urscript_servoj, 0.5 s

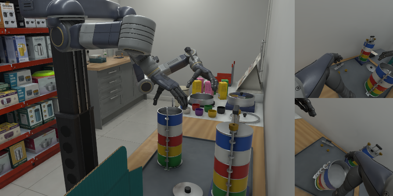R joints 11 89 -109 119 43 -87 116, 375 4 268, 2 3 -100, 100 1 2, 96, tips 15 -18 120, 21 111 121, 3 112 123, -13 112 119, -29 109 99. L joints 59 24 -25 93 71 -97 -11, 448 256 287, -9 -71 -70, -97 21 -9, 96, tips 15 18 120, 21 -111 121, 4 -112 122, -12 -112 118, -28 -107 100. Torso joints 782. Base. Camera 660 -882 575, -38 88 -29, 92 39 -2
servoj([0.1905, 1.5535, -1.9107, 2.0780, 0.7462, -1.5216, 2.0270]) # right
rq_move(0) # right
set_thumb([0.015, -0.018, 0.120]) # right
set_index([0.021, 0.111, 0.121]) # right
set_middle([0.003, 0.112, 0.123]) # right
set_ring([-0.013, 0.112, 0.119]) # right
set_little([-0.029, 0.109, 0.099]) # right
servoj([1.0238, 0.4136, -0.4393, 1.6299, 1.2350, -1.6987, -0.1872]) # left
rq_move(0) # left
set_thumb([0.015, 0.018, 0.120]) # left
set_index([0.021, -0.111, 0.121]) # left
set_middle([0.004, -0.112, 0.122]) # left
set_ring([-0.012, -0.112, 0.118]) # left
set_little([-0.028, -0.107, 0.100]) # left
set_torso([0.782])
set_base([0.000, 0.000, 0.0000])

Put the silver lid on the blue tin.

servoj([0.1918, 1.5698, -1.8895, 2.0834, 0.7704, -1.5283, 2.0176]) # right
set_middle([0.004, 0.112, 0.123]) # right
set_ring([-0.013, 0.111, 0.119]) # right
servoj([1.0267, 0.4160, -0.4436, 1.6319, 1.2375, -1.6984, -0.1833]) # left
set_thumb([0.016, 0.019, 0.119]) # left
set_index([0.021, -0.112, 0.122]) # left
set_little([-0.029, -0.110, 0.098]) # left
set_torso([0.781])
set_base([0.000, 0.000, -0.0001])
